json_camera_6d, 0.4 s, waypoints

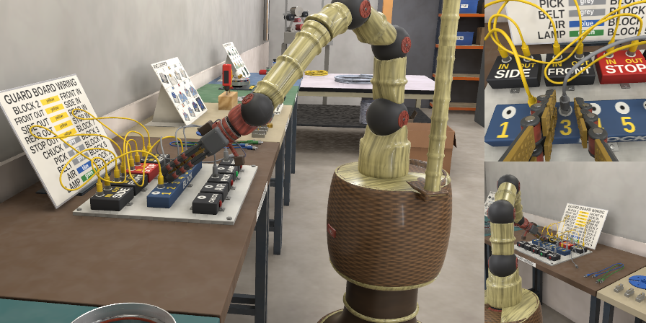R -183 23 1372, -79 55 27, 15 -26 95, 25. Base. Camera 1322, 1 -96 -27
{"arm": {"position": [-0.183, 0.023, 1.372], "rotation": [-0.592, -0.796, -0.128, 0.147, -0.263, 0.954], "gripper": 0.025}, "base": [0.000, 0.000, 0.000]}

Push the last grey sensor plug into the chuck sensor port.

{"arm": {"position": [-0.148, -0.031, 1.351], "rotation": [-0.644, -0.750, -0.151, 0.157, -0.323, 0.933], "gripper": 0.024}, "base": [0.000, 0.000, 0.000]}
